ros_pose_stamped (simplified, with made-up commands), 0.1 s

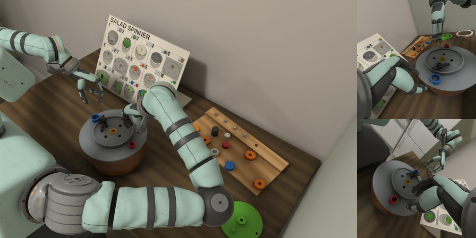R 387 -109 187, -1 2 -100, 1 100 2, 26, tips 12 20 105, 20 59 105, 5 59 105. L 391 88 178, -29 -34 -90, -76 65 0, 19, tips 13 -17 105, 13 -61 105, 5 -37 63. Base. Camera -8 -572 878, 54 40 -74, 62 -78 3
right_pose: {position: {x: 0.3866, y: -0.1091, z: 0.1866}, orientation: {x: -0.005, y: -1.000, z: -0.011, w: 0.003}}
right_gripper: {position: 0.0264}
right_thumb: {thumb_x: 0.0122, thumb_y: 0.0197, thumb_z: 0.1048}
right_index: {index_x: 0.0201, index_y: 0.0589, index_z: 0.1054}
right_middle: {middle_x: 0.0053, middle_y: 0.0586, middle_z: 0.1051}
left_pose: {position: {x: 0.3905, y: 0.0885, z: 0.1779}, orientation: {x: 0.410, y: -0.883, z: 0.094, w: 0.208}}
left_gripper: {position: 0.0189}
left_thumb: {thumb_x: 0.0130, thumb_y: -0.0173, thumb_z: 0.1045}
left_index: {index_x: 0.0130, index_y: -0.0608, index_z: 0.1053}
left_middle: {middle_x: 0.0054, middle_y: -0.0368, middle_z: 0.0628}
base: {forward: 0.0000, left: 0.0000, turn_left: 0.000}

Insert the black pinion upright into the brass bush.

right_pose: {position: {x: 0.3953, y: -0.1333, z: 0.1872}, orientation: {x: -0.070, y: -0.998, z: -0.002, w: 0.000}}
right_gripper: {position: 0.0266}
right_thumb: {thumb_x: 0.0123, thumb_y: 0.0196, thumb_z: 0.1047}
right_index: {index_x: 0.0209, index_y: 0.0583, index_z: 0.1052}
right_middle: {middle_x: 0.0053, middle_y: 0.0590, middle_z: 0.1057}
left_pose: {position: {x: 0.3683, y: 0.0471, z: 0.1904}, orientation: {x: 0.384, y: -0.877, z: 0.113, w: 0.265}}
left_gripper: {position: 0.0195}
left_thumb: {thumb_x: 0.0127, thumb_y: -0.0163, thumb_z: 0.1047}
left_index: {index_x: 0.0127, index_y: -0.0611, index_z: 0.1054}
left_middle: {middle_x: 0.0054, middle_y: -0.0368, middle_z: 0.0631}
base: {forward: 0.0000, left: 0.0001, turn_left: 0.000}
